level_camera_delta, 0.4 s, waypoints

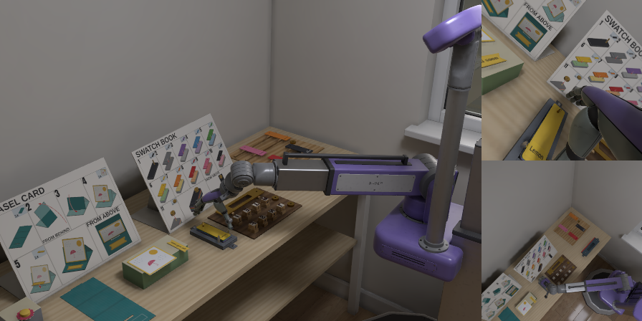R -95 1072 1707, 1 100 -1, -81 1 59, 93, tips 15 -25 115, 21 118 110, 4 119 114, -12 120 111, -29 114 88. Base. Camera 1135, 0 45 90, 100 0 0

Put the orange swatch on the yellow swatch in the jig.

R570469623500499500500t500500499i500500500m500500500r500500500l500499501 B500500500
